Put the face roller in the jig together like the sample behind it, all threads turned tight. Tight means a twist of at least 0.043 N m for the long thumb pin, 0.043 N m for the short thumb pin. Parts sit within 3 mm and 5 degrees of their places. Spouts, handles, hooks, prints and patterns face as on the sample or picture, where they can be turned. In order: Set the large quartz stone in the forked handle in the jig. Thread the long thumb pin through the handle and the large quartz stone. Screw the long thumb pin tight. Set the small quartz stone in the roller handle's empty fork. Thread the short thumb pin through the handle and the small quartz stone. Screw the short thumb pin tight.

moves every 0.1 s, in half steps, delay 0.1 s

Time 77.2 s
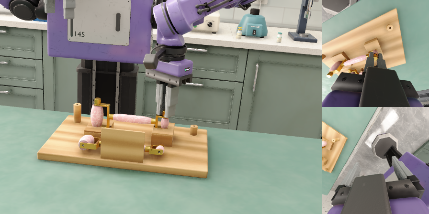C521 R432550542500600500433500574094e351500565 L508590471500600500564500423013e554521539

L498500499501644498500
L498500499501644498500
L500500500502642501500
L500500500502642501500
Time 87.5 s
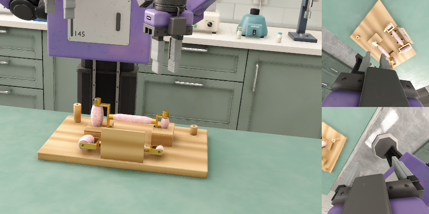C521 R432550542500600500433500574094e351499565 L502565471500600500418500443027e547511541

L365556513500400500500
L368560513500396500500
L385558513499406502500
L404552510499424502500
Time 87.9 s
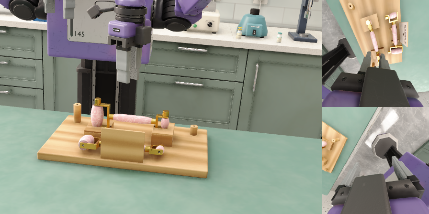C521 R431550542500600500433500574094e351499565 L480574473501600501462501408027e535513534

L434542508499450502500
L458530503499474502500
L479516501
hold
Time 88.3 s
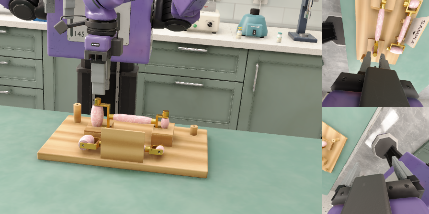C521 R431550542500600500433500574094e351499565 L469581474501600500489500401027e530516531

hold
hold
hold
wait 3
L500512500500500500494
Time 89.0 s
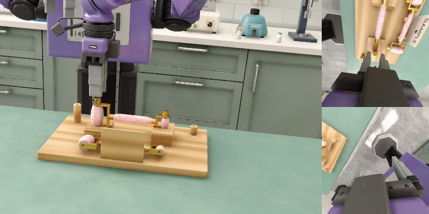C521 R431550542500600500433500574094e351499565 L468581475500600500490500401027e530516531

L500524500
L500532500
L500528500
L502520501
